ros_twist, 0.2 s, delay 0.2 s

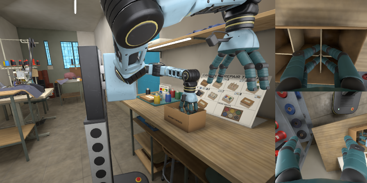R 335 -441 295, 0 0 -100, 0 100 0, 112, tips 19 -66 131, 19 66 131, -19 66 131, -19 -66 131. L 400 -133 68, -1 3 -100, 25 -97 -4, 0, tips 19 7 130, 19 -8 131, -19 -8 131, -19 7 131. Base. Camera -2 -739 354, 19 96 -20, 98 -20 -5

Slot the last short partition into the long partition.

right_twist: {linear: {x: 0.000, y: 0.000, z: 0.000}, angular: {x: 0.00, y: 0.00, z: 0.00}}
right_gripper: {position: 0.112}
right_thumb: {thumb_x: 0.000, thumb_y: 0.000, thumb_z: 0.000}
right_index: {index_x: 0.000, index_y: 0.000, index_z: 0.000}
right_middle: {middle_x: 0.000, middle_y: 0.000, middle_z: 0.000}
right_ring: {ring_x: 0.000, ring_y: 0.000, ring_z: 0.000}
left_twist: {linear: {x: 0.000, y: 0.000, z: 0.000}, angular: {x: 0.00, y: 0.00, z: 0.00}}
left_gripper: {position: 0.018}
left_thumb: {thumb_x: 0.000, thumb_y: 0.033, thumb_z: 0.001}
left_index: {index_x: 0.000, index_y: -0.032, index_z: 0.001}
left_middle: {middle_x: 0.000, middle_y: -0.032, middle_z: 0.001}
left_ring: {ring_x: 0.000, ring_y: 0.036, ring_z: 0.001}
cmd_vel: {linear: {x: 0.000, y: 0.000}, angular: {z: 0.00}}
